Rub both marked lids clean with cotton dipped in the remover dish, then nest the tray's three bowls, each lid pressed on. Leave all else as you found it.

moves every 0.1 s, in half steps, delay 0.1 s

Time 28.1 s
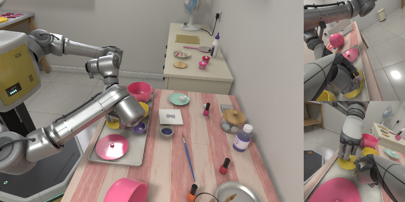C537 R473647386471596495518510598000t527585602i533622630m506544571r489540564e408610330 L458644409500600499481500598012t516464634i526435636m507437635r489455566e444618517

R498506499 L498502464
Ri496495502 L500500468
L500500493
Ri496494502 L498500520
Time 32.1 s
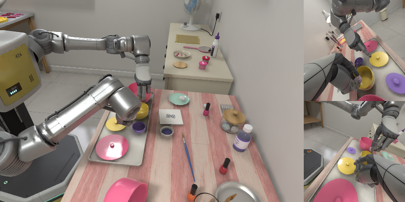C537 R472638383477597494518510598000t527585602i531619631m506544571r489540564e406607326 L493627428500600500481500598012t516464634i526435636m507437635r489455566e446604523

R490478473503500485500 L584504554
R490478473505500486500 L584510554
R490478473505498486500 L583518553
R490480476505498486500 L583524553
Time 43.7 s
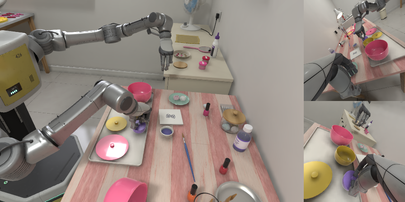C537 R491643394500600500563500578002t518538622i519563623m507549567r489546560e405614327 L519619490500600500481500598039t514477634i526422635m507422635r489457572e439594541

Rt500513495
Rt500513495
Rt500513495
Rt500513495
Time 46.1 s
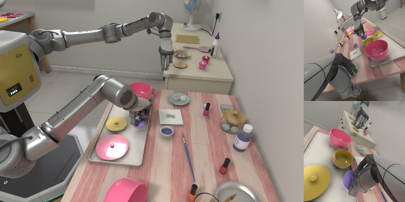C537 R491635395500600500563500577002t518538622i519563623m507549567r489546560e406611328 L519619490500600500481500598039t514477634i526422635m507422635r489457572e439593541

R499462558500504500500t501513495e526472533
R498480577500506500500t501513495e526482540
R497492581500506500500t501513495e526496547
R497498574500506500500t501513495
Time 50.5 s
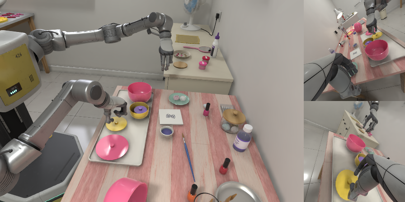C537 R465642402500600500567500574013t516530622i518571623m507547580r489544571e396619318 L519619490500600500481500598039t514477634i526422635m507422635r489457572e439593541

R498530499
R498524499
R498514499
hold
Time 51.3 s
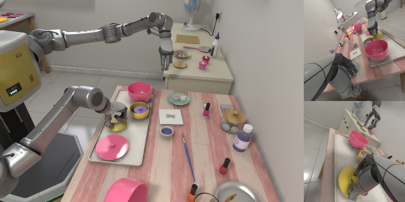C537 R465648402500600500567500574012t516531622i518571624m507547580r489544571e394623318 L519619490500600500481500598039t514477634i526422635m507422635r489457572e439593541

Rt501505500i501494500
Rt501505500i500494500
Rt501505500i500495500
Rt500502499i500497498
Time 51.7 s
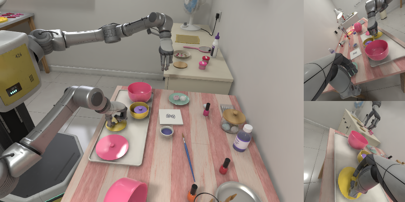C537 R465648402500600500567500574003t517536623i519565625m507547580r489544571e395623318 L519619490500600500481500598039t514477634i526422635m507422635r489457572e439593541

Rt500507497i501493496m500500498r500500498
Rt501512495i502488493m500500496r500500497
Rt501514495i502487494r500500497
R497496500t501513495m500500497r500500497
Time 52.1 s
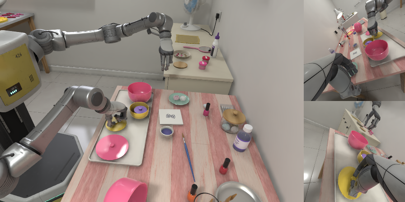C537 R465648402500600500567500574001t518537622i519563623m507547577r489544569e395623318 L519619490500600500481500598039t514477634i526422635m507422635r489457572e439593541

R500480500t501513495m500500497r500500497
R503462502t501513495m500500497r500500497
R511444508t501513496m500500497r500501497
R520432517t501513496m500500497r500501497
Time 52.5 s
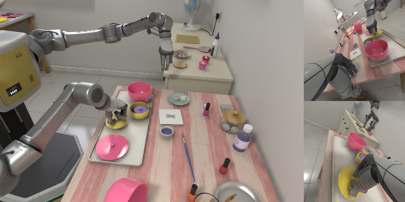C537 R466643403500600500567500574001t518538622i519563623m507547573r489544565e396620318 L519619490500600500481500598039t514477634i526422635m507422635r489457572e439593541

R537434528t501513496m500500497r500501497
R550444537t501513495m500500497r500501497
R563466546t501513495m500501497
R571486552t501513495r500501498
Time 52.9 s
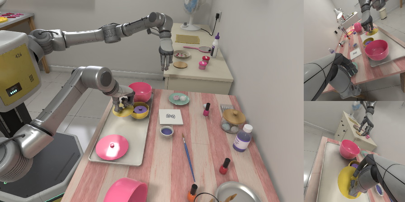C537 R473632408500600500567500574001t518538622i519563623m507547570r489545562e404612325 L519619490500600500481500598039t514477634i526422635m507422635r489457572e439593541

R564504548t501513495r500501499
R551516538t501513495m500501499
R536520525t500513495
R523516516t500512495
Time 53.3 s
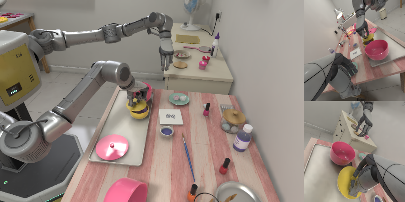C537 R488632419499600500567501574002t518538622i519563623m507549568r489546560e413609338 L519619490500600500481500598039t514477634i526422635m507422635r489457572e439593541

R510508507t500512495
R502502501t500513495
Rt500512496
Rt500512496
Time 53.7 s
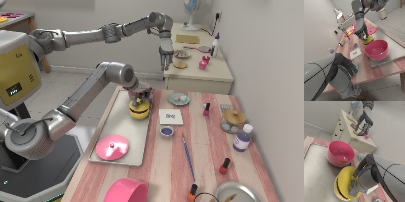C537 R490634420500600500567500574002t518538622i519563623m507549567r489547560e414609342 L519619490500600500481500598039t514477634i526422635m507422635r489457572e439593541

R497500498t500512496
R498506496t500513495
R496514495t500513495
R496516495t500513495
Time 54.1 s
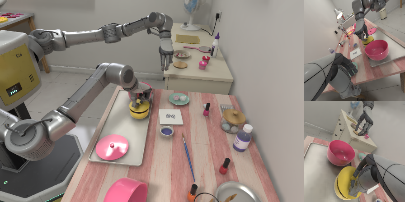C537 R490635420500600500567500574002t518538622i519563623m507549567r489547560e414610342 L519619490500600500481500598039t514477634i526422635m507422635r489457572e439593541

R497514498t500513495
Rt500513495
Rt500513495
Rt500512496
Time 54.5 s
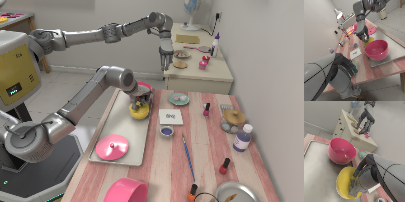C537 R490638420500600500567500574002t518538622i519564623m507549567r489547560e413612341 L519619490500600500481500598039t514477634i526422635m507422635r489457572e439593541

Rt500512496
R498500499t500512496
R498504499t500513495
R497508498t500513495
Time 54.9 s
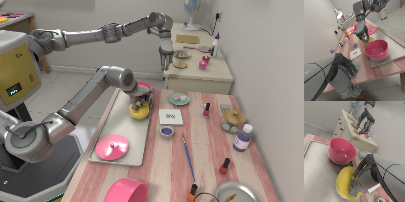C537 R490638420500600500567500574002t518538622i519563623m507549567r489547560e413612341 L519619490500600500481500598039t514477634i526422635m507422635r489457572e439593541

R497512498t500513496
R498516499t500512496
R498520499t500512496
R497522498t500513496i502488495
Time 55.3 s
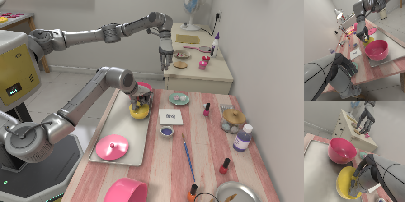C537 R490639420500600500567499574002t518538621i519563623m507549567r489547560e413613341 L519619490500600500481500598039t514477634i526422635m507422635r489457572e439593541

R497522498t500513496
R497520498t501513496
Rt501513496
Rt501513497
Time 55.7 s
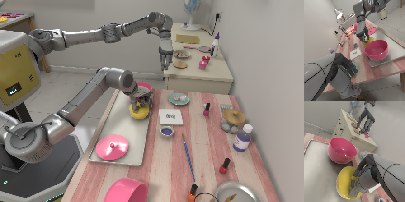C537 R490639420501600501567499574002t518537621i519563622m507549567r489547560e413613341 L519619490500600500481500598039t514477634i526422635m507422635r489457572e439593541

Rt501513497
Rt501513497
R497516498t501513497
R497504498t501513497
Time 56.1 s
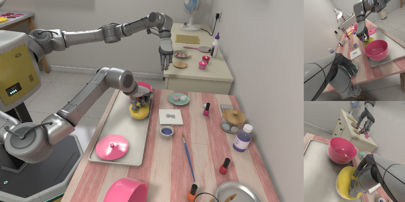C537 R490639420501600501567499574002t518537621i519563622m507549567r489547560e413613341 L519619490500600500481500598039t514477634i526422635m507422635r489457572e439593541

R497488498t501513497e503486500
R496472499t501513496i502488495
R497456500t501513496
R496438502t501513495
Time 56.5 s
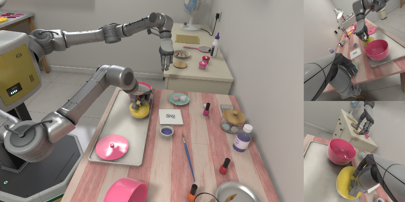C537 R490636420500600500567500574002t518538622i519563623m507549567r489547560e414611341 L519619490500600500481500598039t514477634i526422635m507422635r489457572e439593541

R495426507t501513495
R497424518t501513495
R497428532t501513495
R497446557t501513495
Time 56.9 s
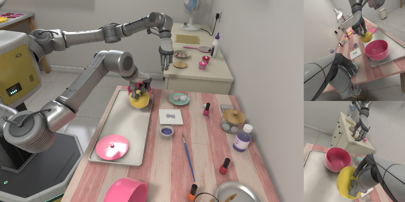C537 R490621422500600500567500574002t518538622i519563623m507549567r489547560e416602343 L519619490500600500481500598039t514477634i526422635m507422635r489457572e439593541

R495470577t501513495
R494488589t501513495
R496496590t501513495
R495498580t501513495
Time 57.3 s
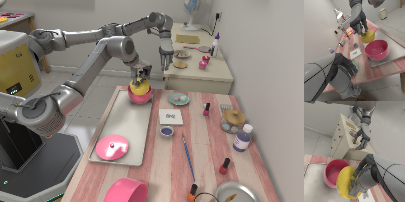C537 R490616439499600500567500574002t518538622i519563623m507549567r489547560e420597354 L519619490500600500481500598039t514477634i526422635m507422635r489457572e439593541

R496500565t501513495i503487493
R496504544t501513495
R496510527t501513495
R496508512t501513495i501487494
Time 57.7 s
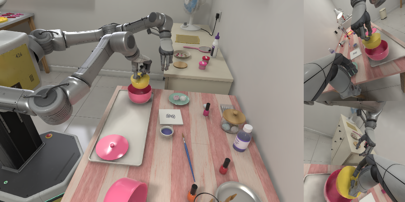C537 R490617451500600500567500574002t518538622i520563623m507549567r489547560e423595365 L519619490500600500481500598039t514477634i526422635m507422635r489457572e439593541

Rt501513495
Rt501513495
Rt501513496
Rt501513495
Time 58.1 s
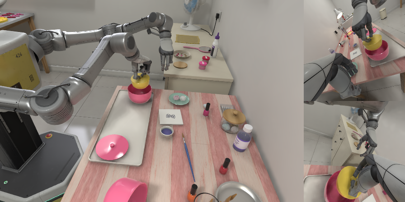C537 R489618452500600500567500574002t518538622i519563623m507549567r489547560e423596366 L519619490500600500481500598039t514477634i526422635m507422635r489457572e439593541

R497506498t501513495
R497520498t501513495
R497536498t501513495
R497550498t501513495e498526496
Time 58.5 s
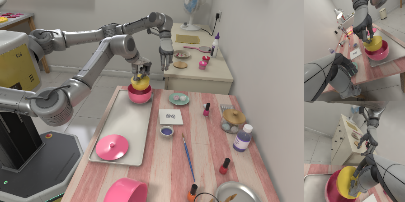C537 R489621452500600500567500574002t518538622i519563623m507549567r489547560e423598366 L519619490500600500481500598039t514477634i526422635m507422635r489457572e439593541

R498552499t501513495
R497550498t501513495
R496540499t501513495
R497530498t501513495
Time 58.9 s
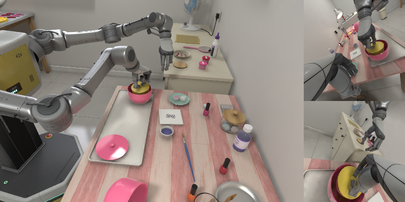C537 R489631452500600500567500574002t518538622i519563623m507549567r489547560e422604365 L519619490500600500481500598039t514477634i526422635m507422635r489457572e439593541

R498522499t501513495
R498518499t501513495
R498512499t500507498i501493497
R498502499t500500499i500499500
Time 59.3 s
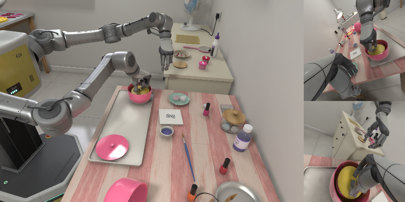C537 R489637452500600500567500574002t518538622i519563623m507549567r489547560e421607364 L519619490500600500481500598039t514477634i526422635m507422635r489457572e439593541

R497496498t500499500i500501500
R497492498
R497488498t500499500
R497484500i500501499
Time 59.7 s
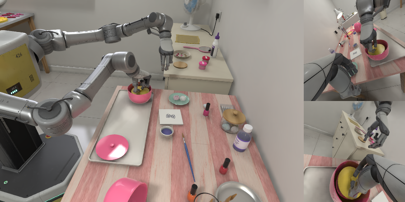C537 R489636452500600500567500574005t517536622i519565624m507549567r489547560e421608364 L519619490500600500481500598039t514477634i526422635m507422635r489457572e439593541

R497482500t500498500i500502500m500500501
R498480499i500503500m500499506r500498505
R496474495t499497500i499503500r500497507
R495470489t499495500i499505500m499500506r500498508
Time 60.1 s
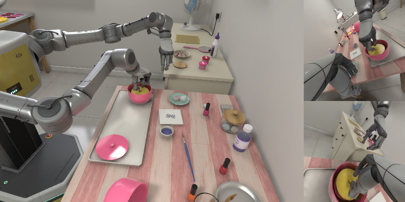C537 R489633452500600500567500574007t517534622i519567623m507548571r489545563e422606365 L519619490500600500481500598039t514477634i526422635m507422635r489457572e439593541

R489472470m499500506r500499506
R483480444m500499506
R476488420m500500502r500500502
R472490404m500500502
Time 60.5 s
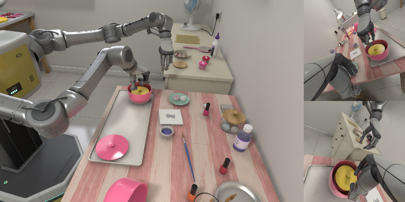C537 R487628444500600500567500574014t516530622i518572623m507547578r489543570e421604359 L519619490500600500481500598039t514477634i526422635m507422635r489457572e439593541

R469492395r500500501
R468492392
R468494392499502502500m500500501
R468498392e455502417
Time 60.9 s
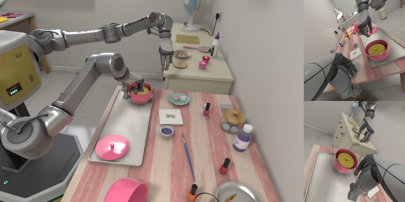C537 R481627423501600500568499574014t516529622i518572623m507547579r489543571e414607340 L519619490500600500481500598039t514477634i526422635m507422635r489457572e439593541

R468502392
R470506393
R470516396
R471528399
